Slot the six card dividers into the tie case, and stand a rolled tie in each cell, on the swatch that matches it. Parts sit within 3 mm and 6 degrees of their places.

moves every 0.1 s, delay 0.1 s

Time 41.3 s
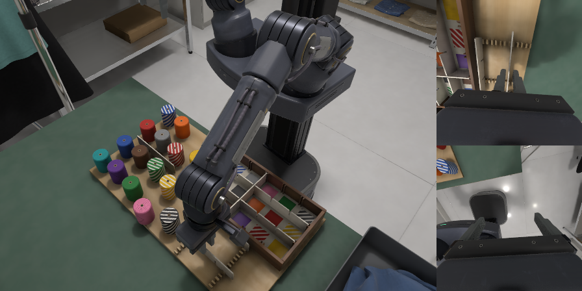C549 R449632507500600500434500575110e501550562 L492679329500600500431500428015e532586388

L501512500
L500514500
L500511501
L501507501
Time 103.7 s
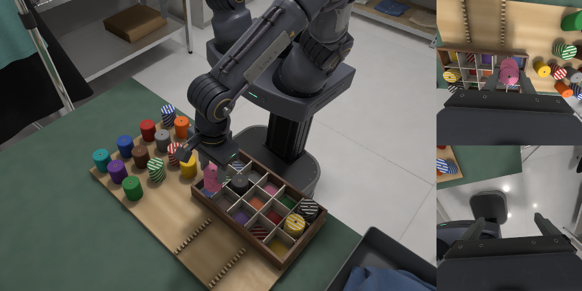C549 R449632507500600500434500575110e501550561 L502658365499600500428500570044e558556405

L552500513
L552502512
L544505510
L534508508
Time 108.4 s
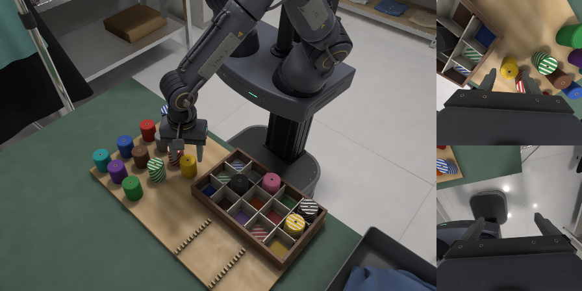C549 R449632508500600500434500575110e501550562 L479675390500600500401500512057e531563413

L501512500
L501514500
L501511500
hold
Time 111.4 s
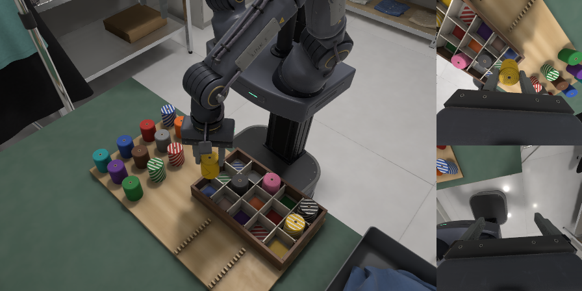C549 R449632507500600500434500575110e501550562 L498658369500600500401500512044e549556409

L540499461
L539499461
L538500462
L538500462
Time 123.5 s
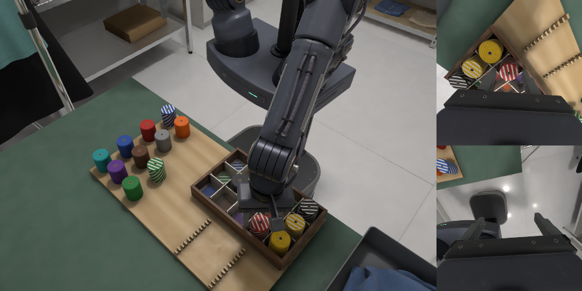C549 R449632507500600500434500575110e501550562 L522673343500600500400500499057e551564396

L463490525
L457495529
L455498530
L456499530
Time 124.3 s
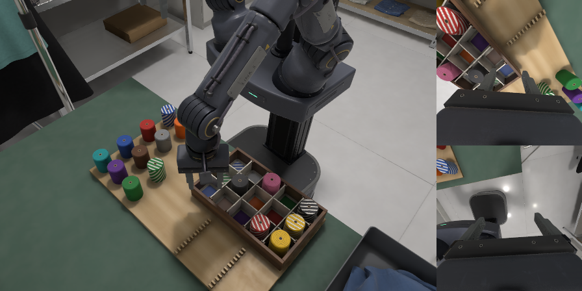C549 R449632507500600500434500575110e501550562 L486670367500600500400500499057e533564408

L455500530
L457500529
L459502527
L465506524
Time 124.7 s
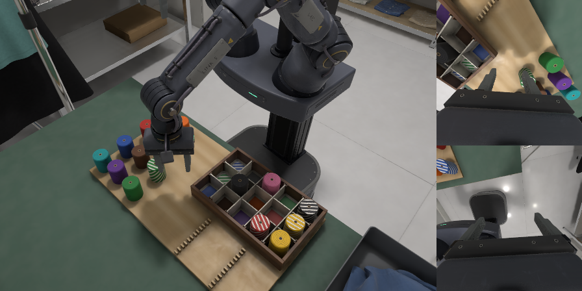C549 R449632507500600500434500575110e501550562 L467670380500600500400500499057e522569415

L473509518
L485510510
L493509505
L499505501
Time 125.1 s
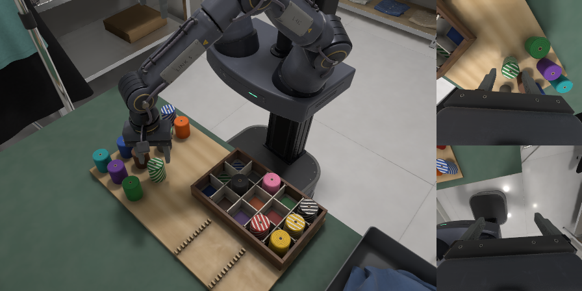C549 R449632508500600500434500575110e501550562 L457674387500600500400500499057e516573417

hold
hold
hold
hold
L502505501
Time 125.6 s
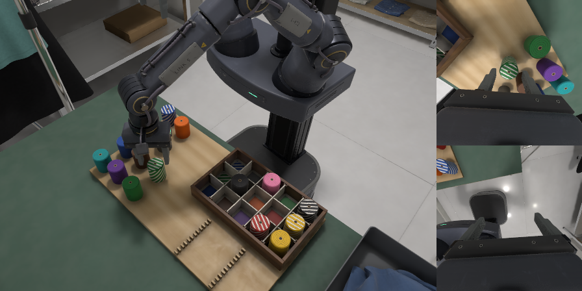C549 R449632508500600500434500575110e501550562 L457675387500600500400500499057e516574417

L502511501
L501514501
L501511500
L501505500
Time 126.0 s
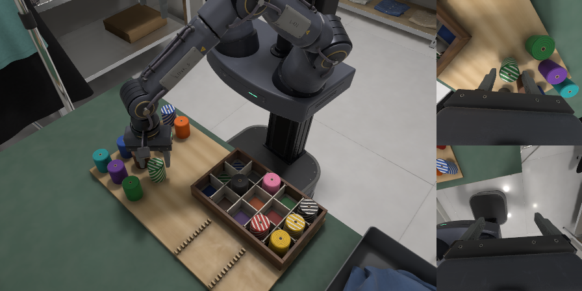C549 R449632508500600500434500575110e501550562 L457680387500600500400500499057e514576416

hold
hold
L501500500500500500483
hold
hold
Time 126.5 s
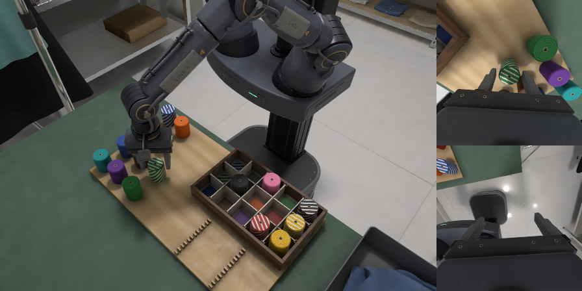C549 R449632508500600500434500575110e501550562 L457681387500600500400500499057e514576416

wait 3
L501499501500500500495
hold
L501499500
hold
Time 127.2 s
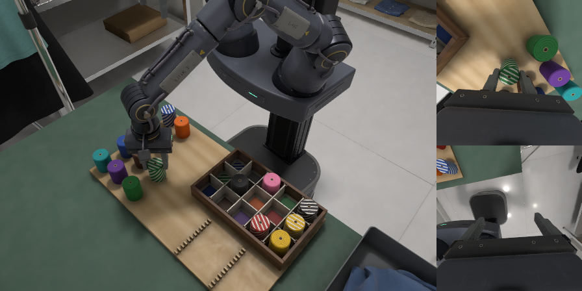C549 R449632508500600500434500575110e501550562 L457681387500600500400500499044e514576416

hold
L501492500
L501483500
L501469500
L502460500
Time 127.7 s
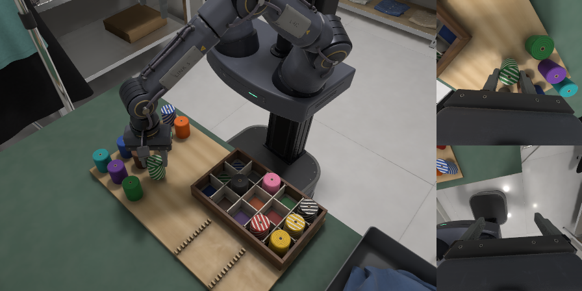C549 R449632508500600500434500575110e501550562 L457676387500600500400500499044e515575416

L506460500
L514468499
L530477497
L546485495
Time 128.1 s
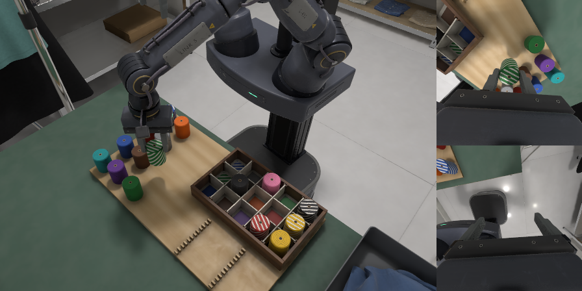C549 R449632508500600500434500575110e501550562 L463660386500600500400500499044e525564419

L554493495
L556498495
L556500495
L552501496
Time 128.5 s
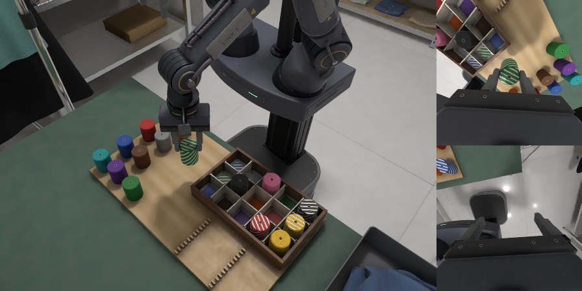C549 R449632507500600500434500575110e501550562 L487658384500600500400500499044e541555418

L545505496
L537509497
L523510498
L511508499
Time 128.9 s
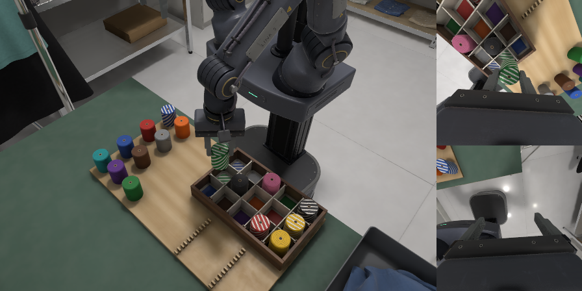C549 R449632507500600500434500575110e501550561 L502662382500600500400500499044e550552417

L504505500
hold
hold
hold
L500504500
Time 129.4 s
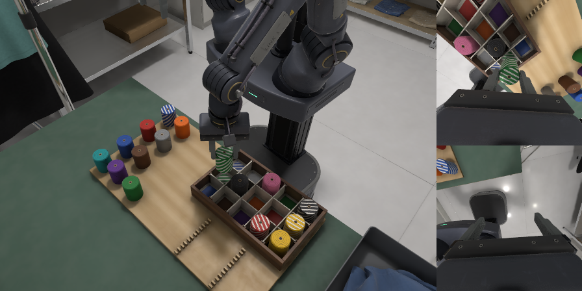C549 R449632507500600500434500575110e501550562 L503663382500600500400500499044e550552416

L500511500
L500521500
L501528501
L501526501
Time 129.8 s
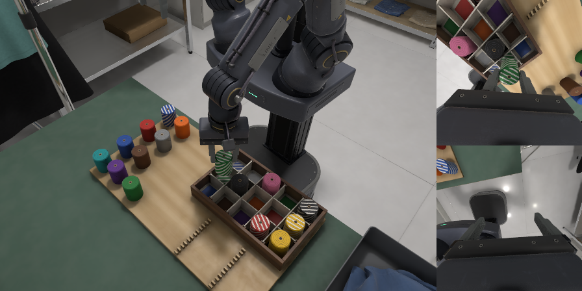C549 R449632507500600500434500575110e501550561 L503670381500600500400500499044e545555414

L501521501
L501514500
L501509500500500500513
L501504500
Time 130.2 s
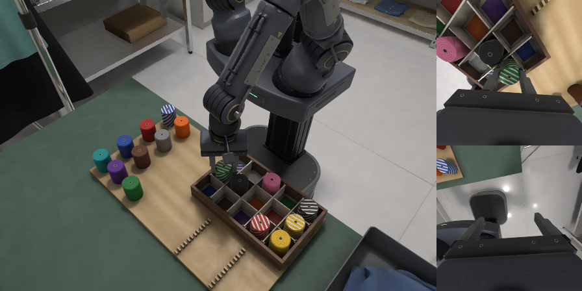C549 R449632507500600500434500575110e501550562 L503679381500600500400500499044e540558411

hold
hold
hold
hold
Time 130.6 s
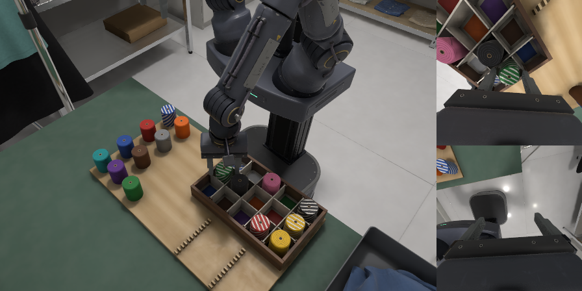C549 R449632507500600500434500575110e501550562 L503679381500600500400500499057e540558411

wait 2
L500493501
L500487501
L496482504
L489480508
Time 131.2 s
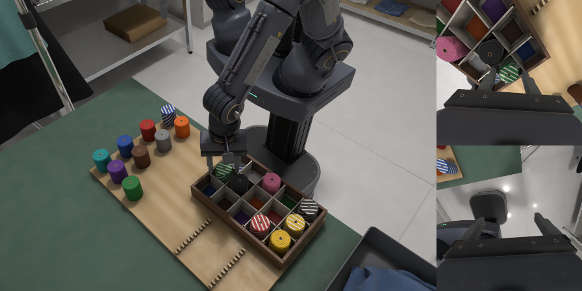C549 R449632507500600500434500575110e501550562 L503676382500600500400500499057e542556413

L476483517
L466490525
L459495530
L457498531
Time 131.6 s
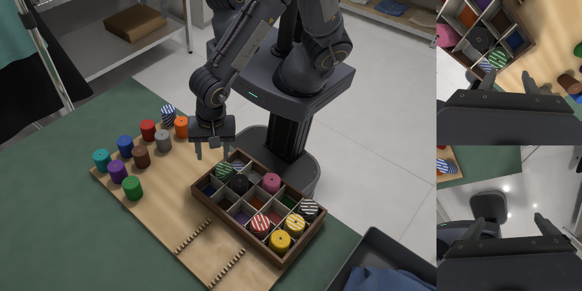C549 R449632507500600500434500575110e501550561 L491670390500600500400500499057e537556419

L458499530
L458500530500500501500
L459501529
L461503528
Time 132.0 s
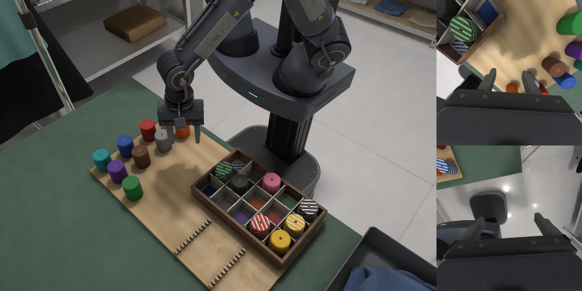C549 R449632508500600500434500575110e501550562 L472670403500600500400500499057e526560426

L467506524
L476509517
L486510510
L494508505
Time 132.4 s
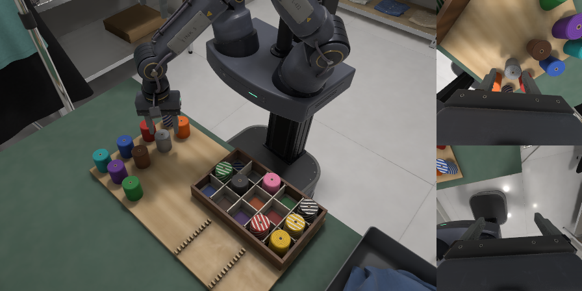C549 R449632508500600500434500575110e501550562 L459673413500600500400500499057e517566431

L499504501
hold
hold
hold
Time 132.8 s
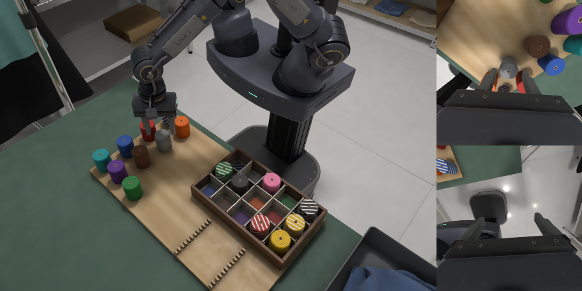C549 R449632508500600500434500575110e501550562 L458675414500600500400500499057e517566431

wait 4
L502500500
hold
hold
L501499500
L501500500
L502505500
L502511500
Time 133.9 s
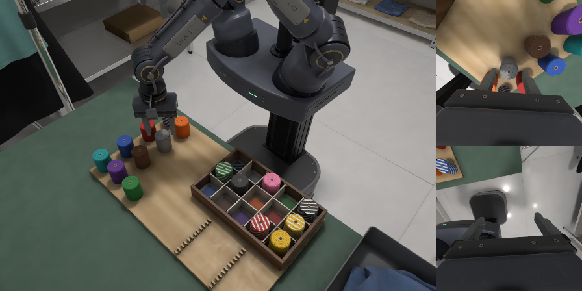C549 R449632508500600500434500575110e501550562 L459676413500600500400500499057e516567430

L502513500
L501511500
L501506500
hold
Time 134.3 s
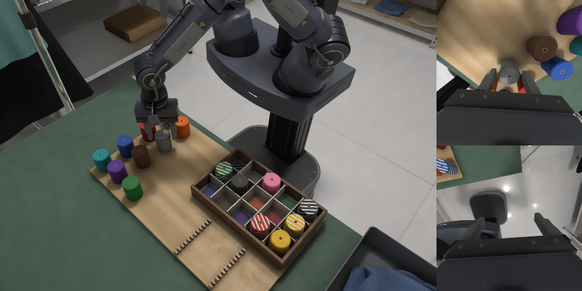C549 R449632508500600500434500575110e501550562 L459681414500600500400500499057e514569430

hold
L501499500500500500483
hold
hold
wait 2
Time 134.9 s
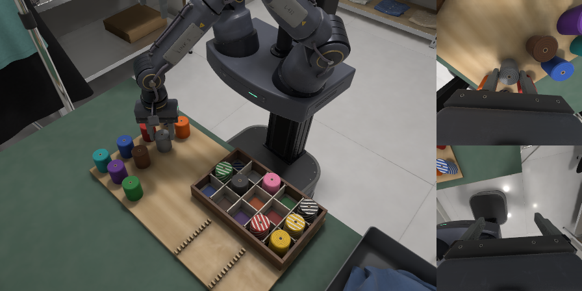C549 R449632508500600500434500575110e501550562 L459681413500600500400500499044e514569430

hold
L502499500500500500495
hold
L501499500
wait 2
L501492500
L501483500
L501469500
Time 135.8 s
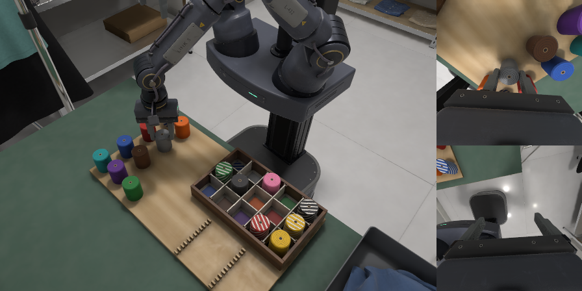C549 R449632508500600500434500575110e501550562 L459679413500600500400500499044e516567430

L502460500
L506460498
L513467494
L528478488
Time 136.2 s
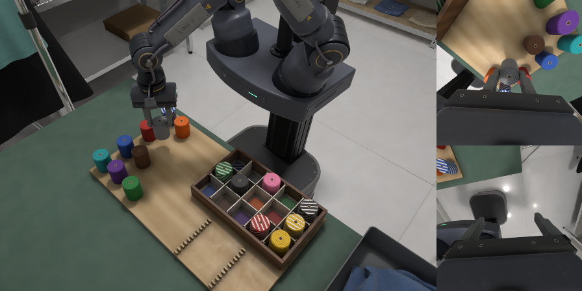C549 R449632508500600500434500575110e501550562 L460663413500600500400500499044e524560431

L542486481
L550493477
L552497476
L552499475
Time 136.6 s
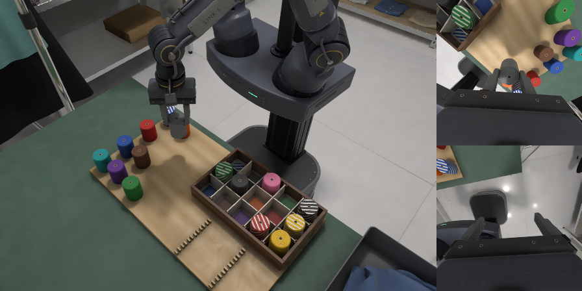C549 R449632508500600500434500575110e501550561 L478658404500600500400500499044e539552426

L551500476
L552500477
L553500476
L551500477
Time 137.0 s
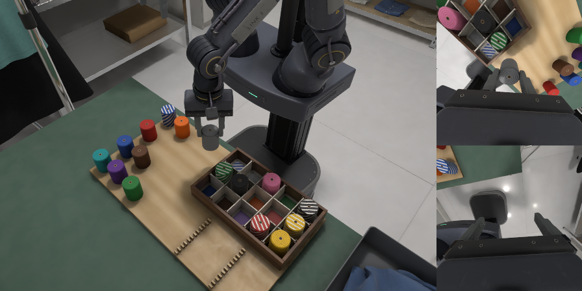C549 R449632507500600500434500575110e501550561 L500658393500600500400500499044e554548422

L550501477
L543505480
L533508485
L520510491
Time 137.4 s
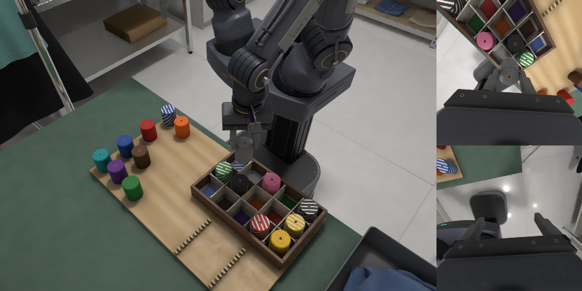C549 R449632507500600500434500575110e501550561 L517659384500600500400500499044e563548420

L510509496
L504505499
hold
hold
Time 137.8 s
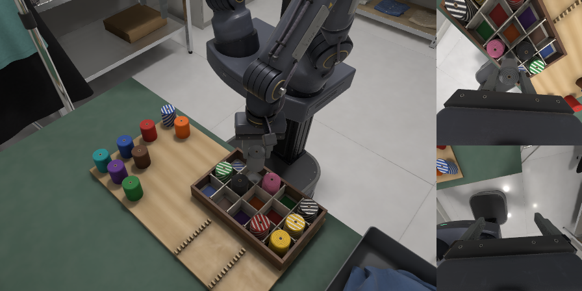C549 R449632507500600500434500575110e501550561 L523663381500600500400500499044e563548418

hold
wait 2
L499500501
hold
hold
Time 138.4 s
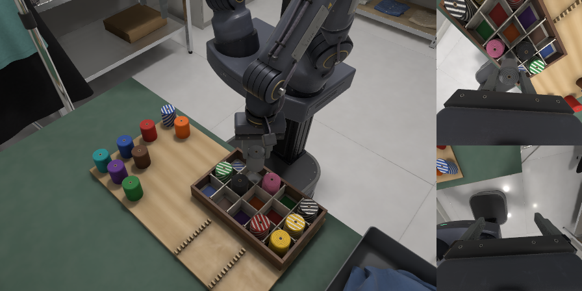C549 R449632507500600500434500575110e501550561 L523663382500600500400500499044e563548418

hold
L501504500
L501511501
L501521501
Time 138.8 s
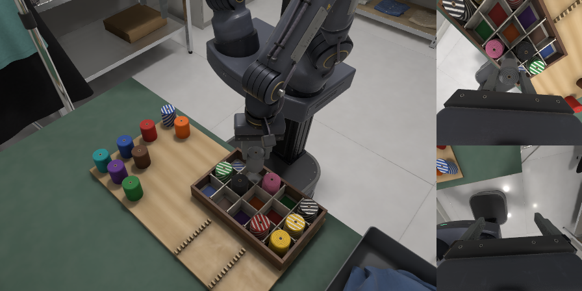C549 R449632507500600500434500575110e501550561 L523666382500600500400500499044e561549417

L502527500
L501526500
L500520501
L501514501
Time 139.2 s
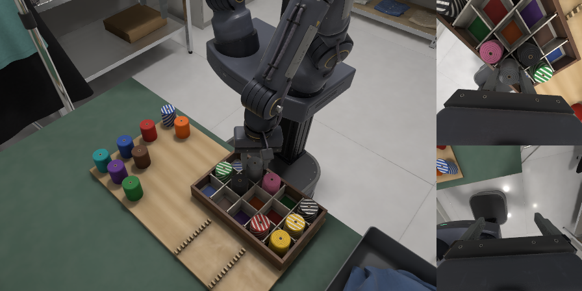C549 R449632507500600500434500575110e501550561 L523677382500600500400500499044e553553412

L501509501500500501513
L501504500
hold
hold
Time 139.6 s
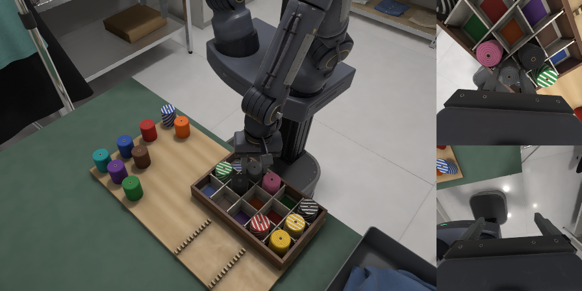C549 R449632507500600500434500575110e501550561 L523679382499600500400499499048e552554411

hold
hold
L501499501
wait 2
L501493501
L500486501
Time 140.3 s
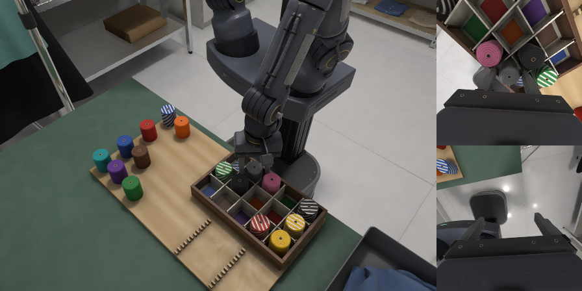C549 R449632507500600500434500575110e501550561 L523678382499600500400499499057e553553411

L496481505
L489481511
L476485521
L466490529
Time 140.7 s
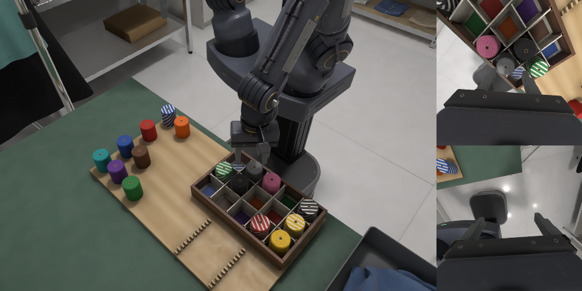C549 R449632507500600500434500575110e501550561 L517671386499600500400499499057e555550417

L461495534
L460498536
L460500535
L460500535500500500500
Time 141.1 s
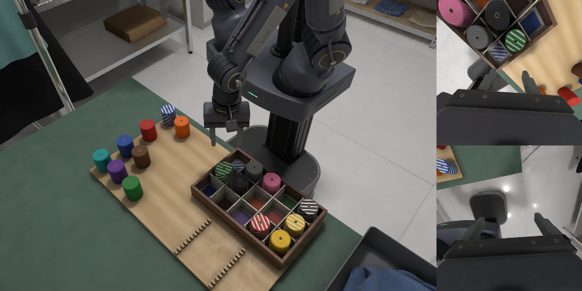C549 R449632507500600500434500575110e501550561 L500670402500600500400500499057e545551424

L460499535
L459499536
L461501534
L463502533
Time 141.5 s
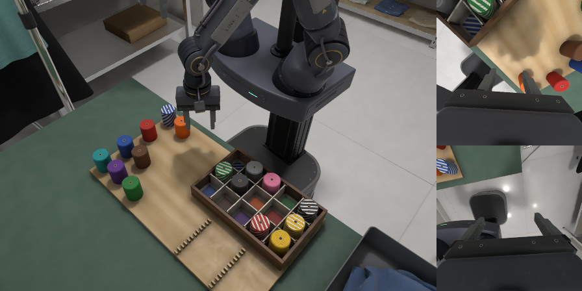C549 R449632507500600500434500575110e501550561 L483670417500600500400500499057e533554432

L469506527
L477509521
L487510512
L494509506
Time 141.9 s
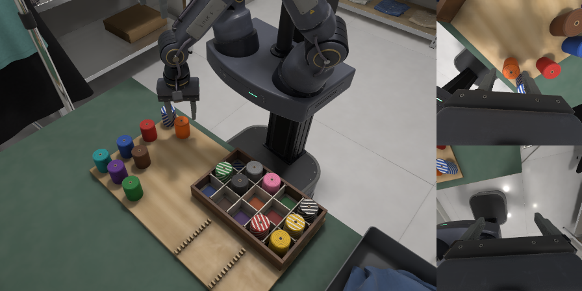C549 R449632508500600500434500575110e501550561 L472673426500600500400500499057e526557437

hold
L501501500
hold
hold
hold
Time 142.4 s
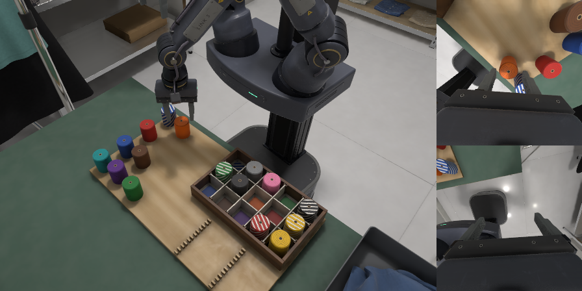C549 R449632508500600500434500575110e501550562 L471675427500600500400500499057e524559438

hold
hold
L502499499
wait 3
L501506500
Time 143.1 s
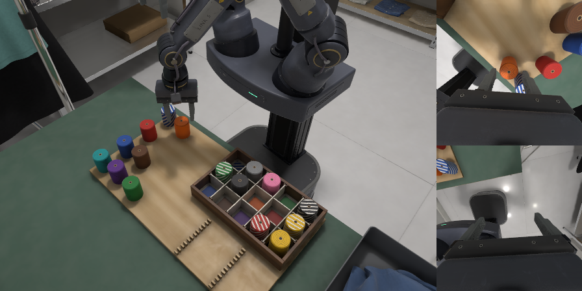C549 R449632508500600500434500575110e501550561 L472675427500600500400500499057e524559438

L502512499
L502513499
L502510500
L502506501
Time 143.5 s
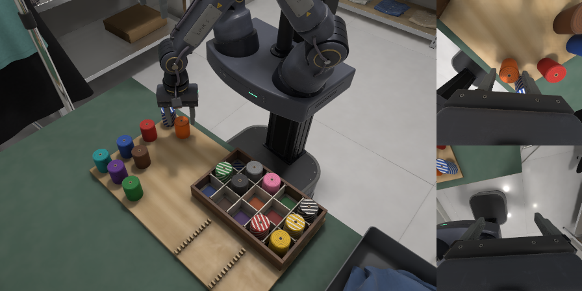C549 R449632508500600500434500575110e501550561 L472680427500600500400500499057e521561437

hold
hold
L501499500500500500483
hold
hold
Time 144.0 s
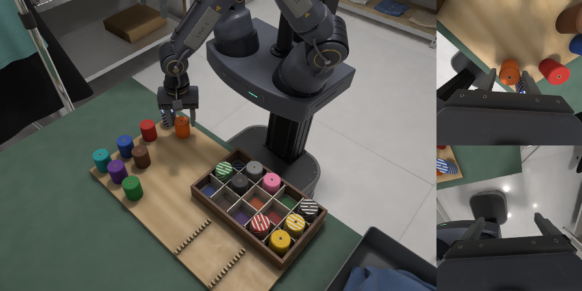C549 R449632508500600500434500575110e501550561 L472681427500600500400500499057e520561437

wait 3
L501500500500500500495
hold
hold
L501492500
L501483500
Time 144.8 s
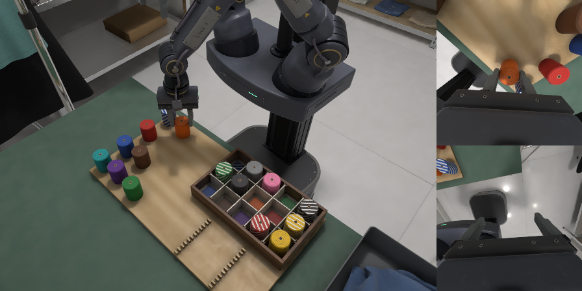C549 R449632508500600500434500575110e501550561 L472681427500600500400500499044e521561437

L501470500
L502461499
L505461496
L509467491
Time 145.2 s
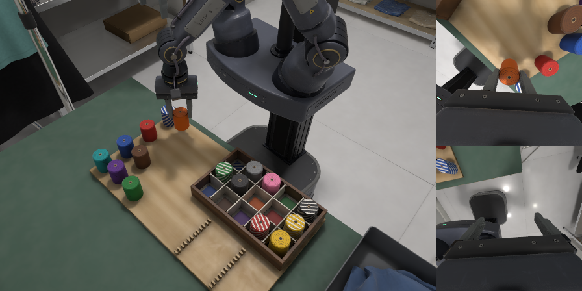C549 R449632508500600500434500575110e501550561 L472667427500600500400500499044e530554438

L519477478
L529486466
L535493459
L537497456
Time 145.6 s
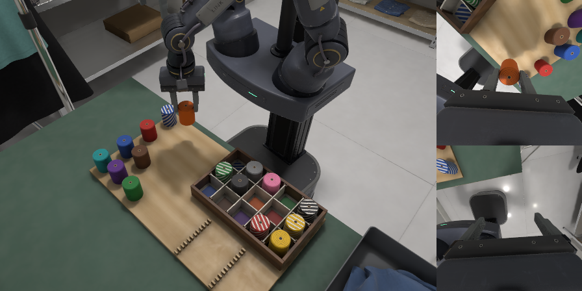C549 R449632508500600500434500575110e501550561 L481658415500600500400500499044e541550432

L537499456
L537500456
L537500457
L537499457
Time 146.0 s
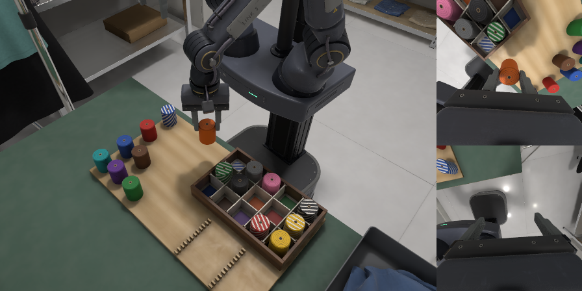C549 R449632507500600500434500575110e501550561 L496658396500600500400500499044e550549423

L537499458
L537500457
L536500457
L534501460
